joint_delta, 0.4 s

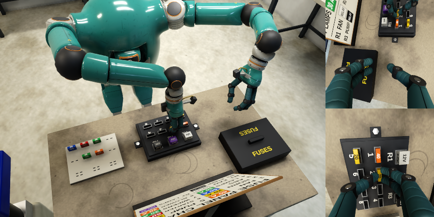R joints 130 29 -96 84 -75 73 -100, 497 71 58, 11 1 -99, 99 -1 11, 2, tips 0 -10 144, 12 9 146, -12 9 146. L joints 83 87 -41 98 -71 81 -145, 535 292 149, 21 -39 -90, -98 -5 -20, 32, tips 0 25 146, 12 -24 147, -12 -24 147. Torso joints 413. Base. Camera 948 -156 814, -57 23 -79, 35 94 1

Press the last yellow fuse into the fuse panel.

R496498498501497498501498t500532479i500473484m500473485 L504500501497500503500501t500500500i500500500m500500500 T499 B500500500
